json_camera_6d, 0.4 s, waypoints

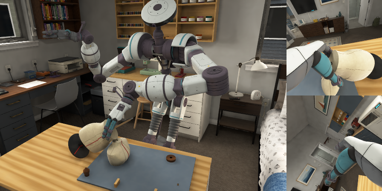R -563 -393 1304, -14 30 -94, -99 -5 13, 119, tips 21 -14 152, 30 130 154, 6 130 155. L -180 189 1112, -34 87 35, 20 -30 93, 110, tips 21 7 154, 30 -123 155, 6 -123 155. Camera 754, -2 -94 -35
{"right": {"position": [-0.563, -0.393, 1.304], "rotation": [0.011, -0.953, -0.302, -0.991, -0.051, 0.127], "gripper": 0.119, "thumb": [0.021, -0.014, 0.152], "index": [0.030, 0.130, 0.154], "middle": [0.006, 0.130, 0.155]}, "left": {"position": [-0.180, 0.189, 1.112], "rotation": [-0.918, -0.388, 0.078, 0.204, -0.295, 0.933], "gripper": 0.110, "thumb": [0.021, 0.007, 0.154], "index": [0.030, -0.123, 0.155], "middle": [0.006, -0.123, 0.155]}}

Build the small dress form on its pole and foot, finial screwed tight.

{"right": {"position": [-0.562, -0.393, 1.304], "rotation": [0.011, -0.953, -0.301, -0.991, -0.051, 0.127], "gripper": 0.119, "thumb": [0.021, -0.014, 0.152], "index": [0.030, 0.130, 0.154], "middle": [0.006, 0.130, 0.155]}, "left": {"position": [-0.184, 0.184, 1.112], "rotation": [-0.894, -0.425, 0.140, 0.277, -0.279, 0.919], "gripper": 0.110, "thumb": [0.021, 0.008, 0.153], "index": [0.030, -0.123, 0.155], "middle": [0.006, -0.123, 0.155]}}
